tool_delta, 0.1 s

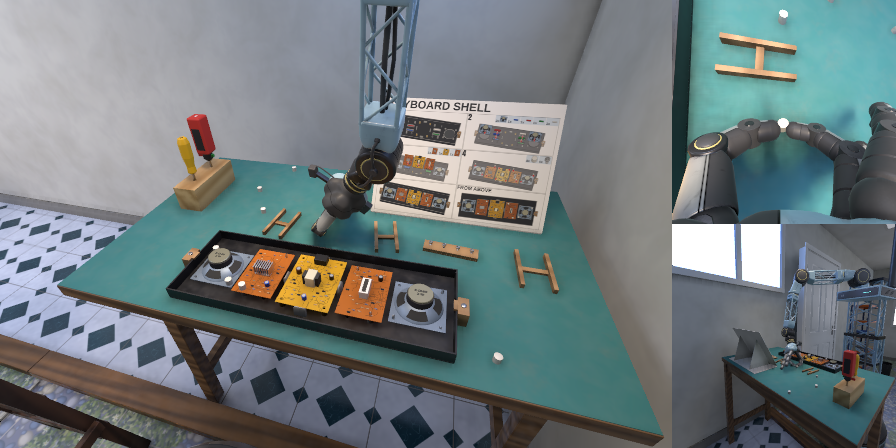R -57 508 700, -47 80 37, 40 -17 90, 6, tips 0 -17 158, 30 113 166, 0 13 160, -30 112 168. Base. Camera 523, -2 60 80, 100 4 0

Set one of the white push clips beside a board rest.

R498500504500500500494t500502499i500500500m500497499r500506495 B500500500
